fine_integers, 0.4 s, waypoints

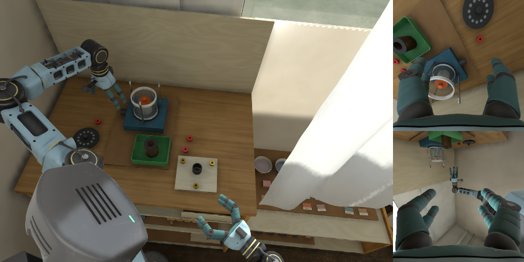R 357 38 221, -25 97 0, -97 -25 0, 80, tips 19 -48 131, 19 48 131, -19 48 131, -19 -48 131. L 247 629 218, 0 1 -100, -43 90 0, 112, tips 18 66 131, 19 -66 131, -19 -66 131, -19 66 131. Base. Camera 137 -150 1052, 33 46 -82, 86 -51 5
35663,3779,22052,-13956,10809,13966,7999,1864,-4785,13066,1857,4833,13116,-1857,4810,13090,-1857,-4820,13118,24690,62857,21787,-6925,30580,85,11170,1841,6624,13147,1857,-6581,13112,-1857,-6593,13118,-1857,6635,13142,0,0,0

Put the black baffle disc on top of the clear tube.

35726,3824,22015,-13952,10823,13961,8001,1863,-4829,13061,1857,4856,13111,-1857,4844,13087,-1857,-4877,13111,12054,63604,8752,-6946,30655,23,11170,1835,6620,13150,1857,-6542,13091,-1857,-6600,13112,-1857,6547,13134,1,-1,-2
